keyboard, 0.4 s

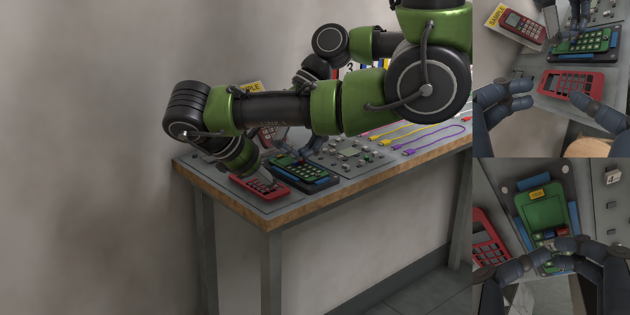R 116 497 1049, -1 100 -7, 90 4 43, 3, tips 0 -10 130, 12 12 131, -12 8 130. L 12 451 951, 19 52 83, 68 54 -49, 40, tips 0 29 130, 12 -28 131, -12 -28 131. Base. Camera 534, -1 42 91, 100 3 0

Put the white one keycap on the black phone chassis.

R> a5 f2 s8 x3
